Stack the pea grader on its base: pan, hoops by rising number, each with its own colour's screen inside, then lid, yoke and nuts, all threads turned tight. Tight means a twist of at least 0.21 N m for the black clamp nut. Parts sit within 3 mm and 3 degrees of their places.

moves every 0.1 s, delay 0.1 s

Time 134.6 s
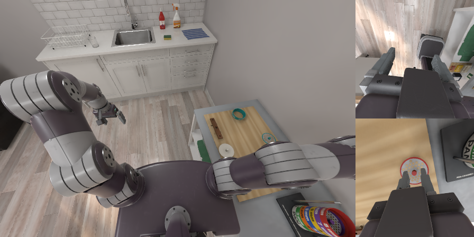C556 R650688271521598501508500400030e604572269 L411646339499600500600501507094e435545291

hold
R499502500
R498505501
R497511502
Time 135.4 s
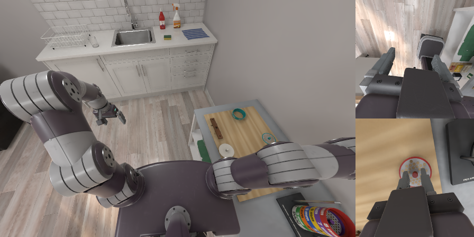C556 R649696272521598502507500400030e608578270 L411646339499600500600501507094e435545291

hold
hold
R499499500500500500470
hold
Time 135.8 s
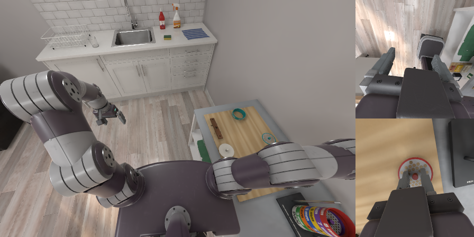C556 R649697272521598502507500400030e608579270 L411646339499600500600501507094e435545291

hold
hold
hold
hold
R499491499
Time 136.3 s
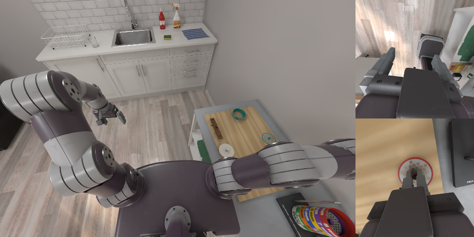C556 R649697272521598502507500400014e608579270 L411646339499600500600501507094e435545291

R499481499
R498466497
R494456494500501500500
R487452488500502500500
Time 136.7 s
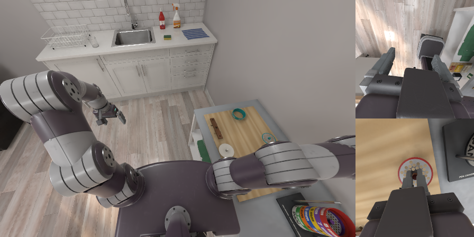C556 R649687272521598502507500400014e605572269 L411646339499600500600501507094e435545291

R480452481500503501500
R477453476500503501500
R477454473500503501500
R480457468500503501500
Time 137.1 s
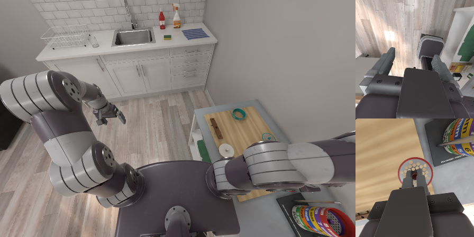C556 R641667264521598501504500400014e591556265 L411646339499600500600501507094e436545291

R484460463499503501500
R492467457498503501500
R499474451498503501500
R508483447498504501500
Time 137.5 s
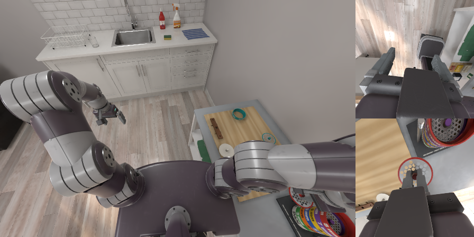C556 R635651245521598499499500400014e577545257 L411646339499600500600501506094e436545291

R516490447498504500500
R526495457499503500500
R535497468499502500500
R542500483500502499500
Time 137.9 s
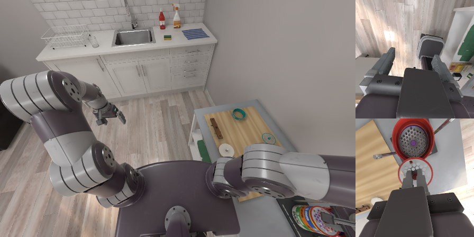C556 R643648228520598498495499400014e581548251 L411646339500600500600500507094e436545292

R543502496501502499500
R535502503
R524501504
R512500503
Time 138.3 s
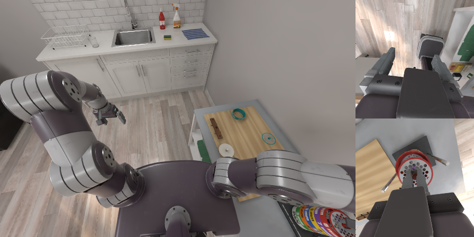C556 R659649226520598498493500400014e593555247 L411646339499600500600501507094e435545291

hold
hold
hold
hold
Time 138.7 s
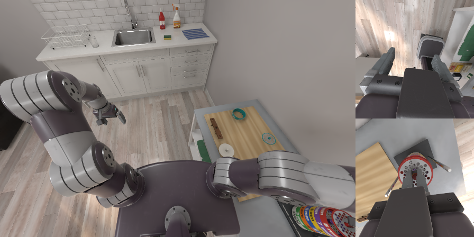C556 R661649227521598498493500400014e595556248 L411646339499600500600501507094e436545291

hold
R498503500
R497508501
R498513501
R499515501
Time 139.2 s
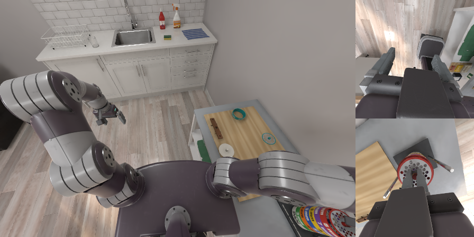C556 R661651227520598498493500400014e595557247 L411646339499600500600501507094e435545291

R499514500
R499511500
R499506500
hold
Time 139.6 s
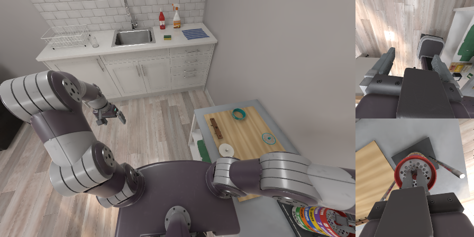C556 R661657227520598498493500400014e597559247 L411646339499600500600501507094e435545291

R499499500
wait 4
R499499501
hold
hold
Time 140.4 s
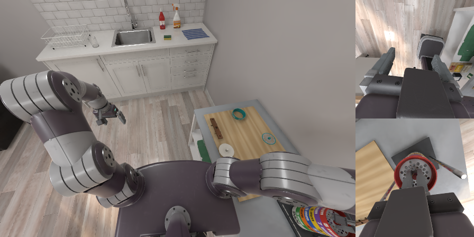C556 R661657227520598498493500400014e597560247 L411646339499600500600501507094e435545291

hold
R499499500500500500510
hold
hold
hold
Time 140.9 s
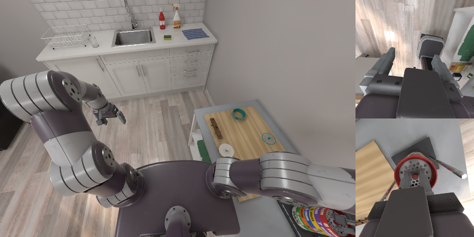C556 R661657227520598498493500400024e597560247 L411646339499600500600501507094e435545291

R499492500
R499481500
R494476499
R484480497
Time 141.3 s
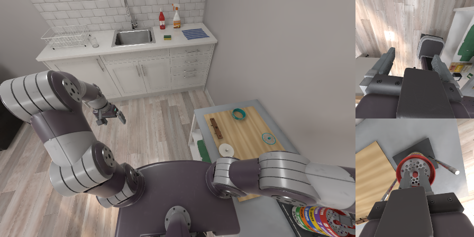C556 R660652227521598498493500400024e596558247 L411646339499600500600501507094e435545291

R477487497500499500500
R474495501499498500500
R476502514499496500500
R480507531500494500500
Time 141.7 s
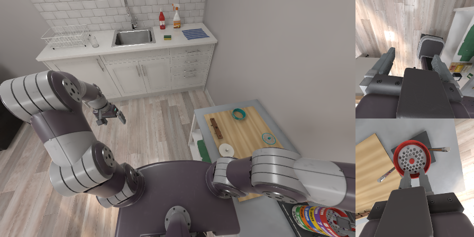C556 R651648227521598498495499400024e589552249 L411646339499600500600501507094e436545292

R485510546500492501493
R489512553500490501500
R493512556501489501500
R494512557501489500500
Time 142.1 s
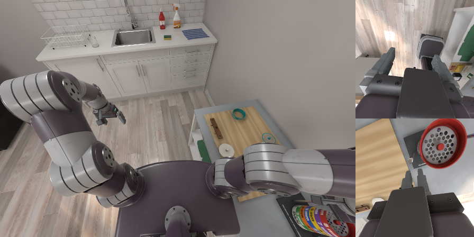C556 R646653246521598500508498400017e585549256 L411646339499600500600501507094e436545291

R495512557501489500500
R495512557502489500500
R495512557502489500500
R495512557502489501500
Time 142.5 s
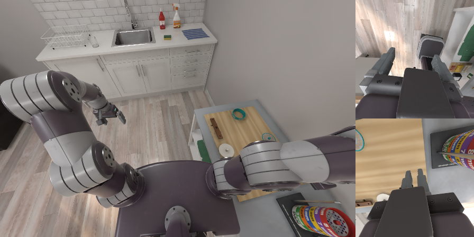C556 R644659274520598504525499403017e587551268 L411646339499600500600501507094e436545291

R495512557502489501500
R495512557501489500500
R494513557501488500500
R494512557502489500500
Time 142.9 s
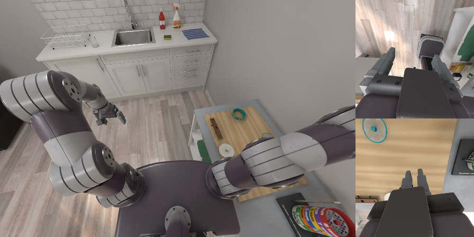C556 R642664295519598507539500408017e589554276 L411646339499600500600501507094e436545291

R495512557502489500500
R495512557501489500500
R495512557501488500500
R494512557501489500500
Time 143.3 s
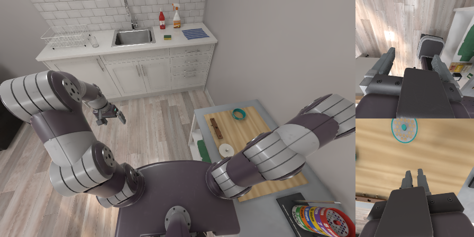C556 R640669318517598511553500415017e591560289 L411646339499600500600501507094e436545291

R494512557501489500500
R495512556501489499500
R495512556501489499500
R494512556501489500500
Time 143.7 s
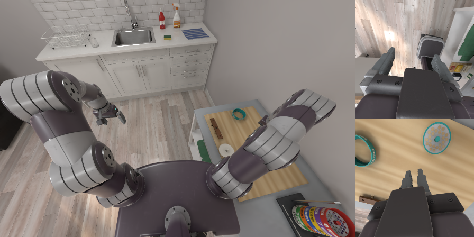C556 R638675342515598513566500425017e592568302 L411646339499600500600501507094e436545291

R494512555501489500500
R495512555501490499500
R495513553501492499500
R495515549501494500500
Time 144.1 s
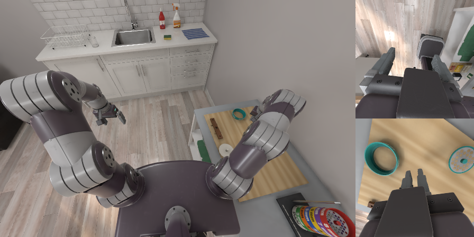C556 R637680366513598515577499436017e592580315 L411646339499600500600501507094e436545291

R496516538502496500500
R498516524
R499511511
R499505503
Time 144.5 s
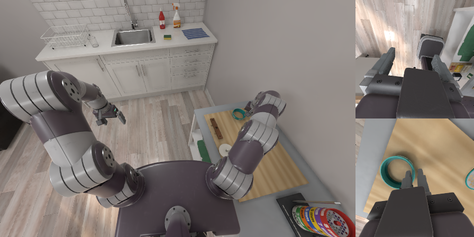C556 R635687380512598516580500439017e592594324 L411646339499600500600501506094e436545290

hold
hold
hold
R499506499
R499513499
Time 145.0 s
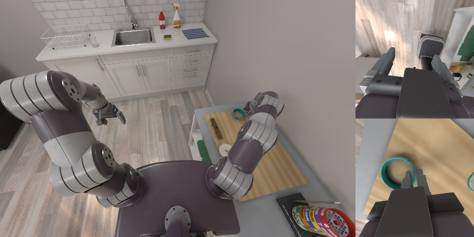C556 R635688380513598517580500439017e592596324 L411646339499600500600501507094e436545291

R499517499
R499515500
R499509499
hold
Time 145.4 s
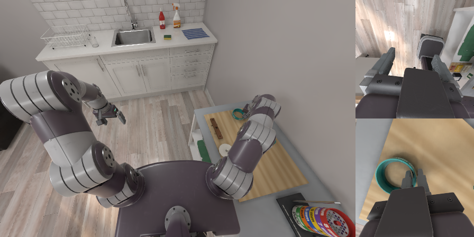C556 R635695381513598517579500439017e592601325 L411646339499600500600501507094e436545290

hold
R500498499500500500483
hold
hold
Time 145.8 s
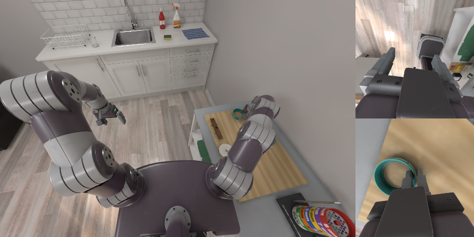C556 R635696381513598517580500439005e592602325 L411646339499600500600501507094e436545291

hold
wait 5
R499498498
hold
hold
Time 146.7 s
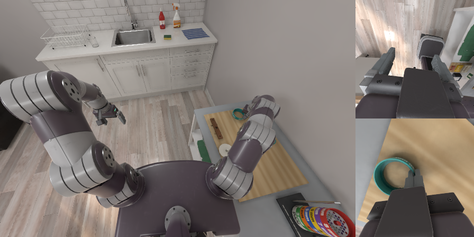C556 R635696380513598517580500439004e592601325 L411646339499600500600501507094e436545290

hold
R499490499
R499481498
R499469490
R499463479500502500500
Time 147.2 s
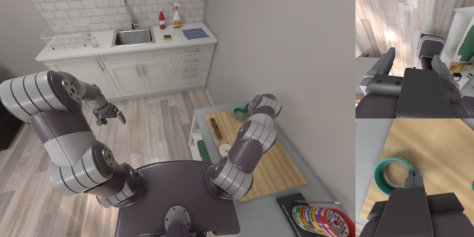C556 R635691379513598517580500439004e592594323 L411646339499600500600501507094e435545290

R500465465500506500500
R500473453499509501500
R500478446500512501500
R499482445500515501500
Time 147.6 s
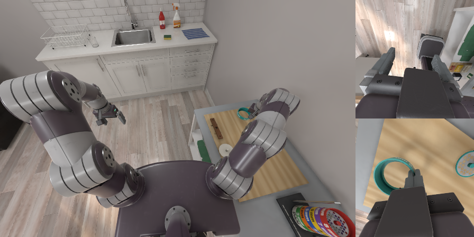C556 R635678364514598516573501432004e591576313 L411646339499600500600501507094e436545291

R499483444500517501500
R499484444500517502500
R500484443500517502500
R500483443500518501500
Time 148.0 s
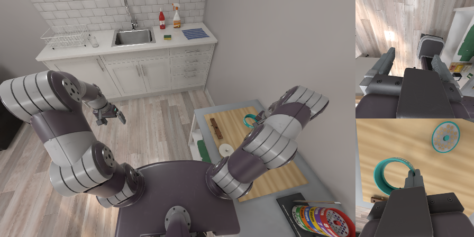C556 R635672344516598514558502418004e589566303 L411646339499600500600501507094e436545291

R499483444499517500500
R499484444499517500500
R500484443500517501500
R500484443500518501500
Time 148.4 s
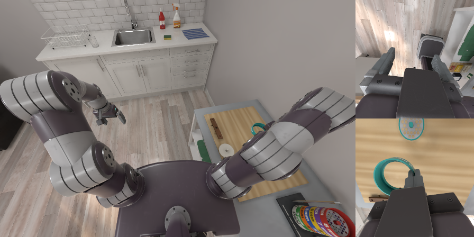C556 R634665320519598510536503407004e586556290 L411646339499600500600501507094e436545291

R500484443499518500500
R500483443499517500500
R500483443499517500500
R500484443499517500500
